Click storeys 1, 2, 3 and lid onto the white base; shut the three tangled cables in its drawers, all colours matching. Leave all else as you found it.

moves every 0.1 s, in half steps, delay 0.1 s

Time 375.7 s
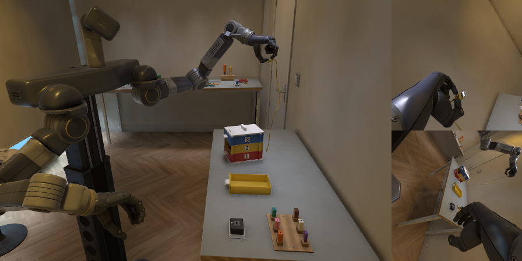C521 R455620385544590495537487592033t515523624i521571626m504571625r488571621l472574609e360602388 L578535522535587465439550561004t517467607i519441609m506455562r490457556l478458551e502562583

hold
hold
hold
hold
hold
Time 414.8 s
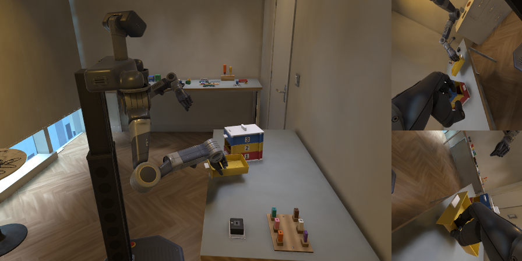C521 R526662525540590516476494597000t515535625i521547625m505549625r487545621l472549609e455620445 L486620637544590495484513598012t517472606i518434608m506457574r490460566l478461559e397611653

R431482575496498498500
R438486583494498500500
R444490590493498498500
R454492595494498497500
R465494598494498497500e526546590
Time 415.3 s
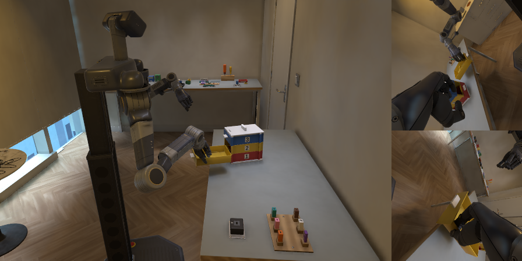C521 R507658550542590511474501596000t515535625i521547625m505549625r487545621l472549609e458625453 L487620637544590495484513598012t517472606i518434608m506457574r490460566l478461559e397611653

R475498594
R491502579496500498500
R508506558
R520504536
R528502515
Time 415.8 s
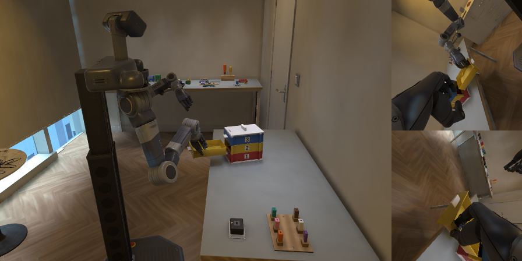C521 R505659572542590507473505596000t515535625i521548625m505549625r487545621l472549609e466634475 L486620638544590495484513598012t517472606i518434608m506457574r490460566l478461559e397611653

R518502505501498499500
hold
hold
R496498498501500499500
hold
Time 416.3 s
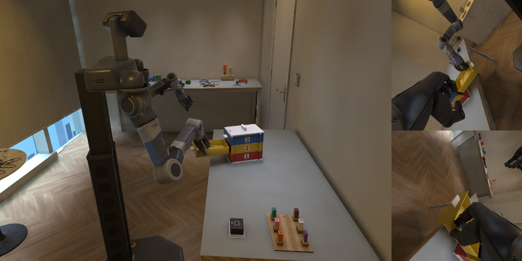C521 R508659573543590507473505596000t515535625i521548625m505549625r487545621l472549609e471633476 L486620637544590495485513598012t517472606i518434608m506457574r490460566l478461559e397611653

hold
R500498497
hold
R500498497
R500498494
hold
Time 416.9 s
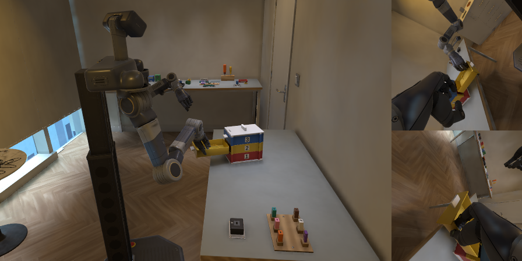C521 R508659573543590508473505596000t515535625i521548625m505549625r487545621l472549609e470633476 L487620638544590495484513598012t517472606i518434608m506457574r490460566l478461559e397611653

hold
hold
R499498499497496497500
R501498499494494497500
R503498497496492498500
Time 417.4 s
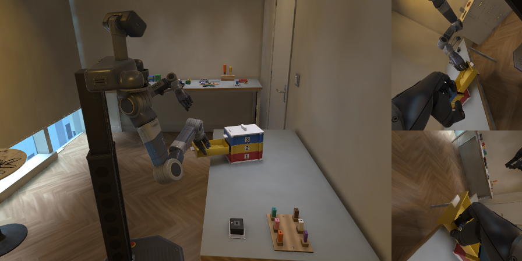C521 R509659573544590507471507595000t515535625i521548625m505549625r487545621l472549609e471632476 L486620638544590495484513598012t517472606i518434608m506457574r490460566l478461559e397611653

R503500497496494498500
hold
hold
R497498497501498499500
hold
